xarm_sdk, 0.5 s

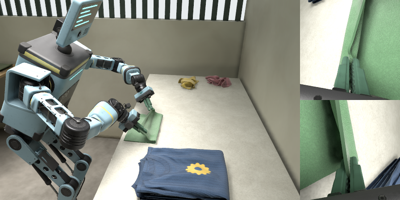R 542 -112 856, 74 13 -66, 66 1 75, 3. L 542 128 871, 46 -67 -58, -77 2 -63, 5. Base. Camera 710 -1223 1540, -11 90 -41, 99 13 0
right.set_servo_cartesian([541.9, -111.8, 856.0, 131.3, -4.6, 96.2])
right.set_gripper_position(25)
left.set_servo_cartesian([542.3, 127.7, 871.1, -132.4, -30.9, -120.6])
left.set_gripper_position(37)
base.move(0.0, 0.0, 0.0)

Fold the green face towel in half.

right.set_servo_cartesian([497.6, -110.3, 842.1, 116.9, -3.2, 96.9])
right.set_gripper_position(2)
left.set_servo_cartesian([491.3, 131.9, 852.0, -121.6, -25.1, -125.5])
left.set_gripper_position(0)
base.move(0.0, 0.2, 0.0)
